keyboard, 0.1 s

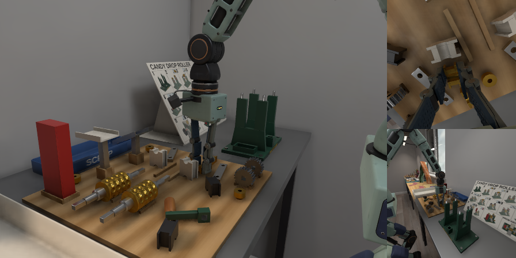R 29 279 650, 0 100 -1, -72 0 69, 23. Base. Camera 312, 1 28 96, 100 -3 0

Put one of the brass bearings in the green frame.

> r7 x11
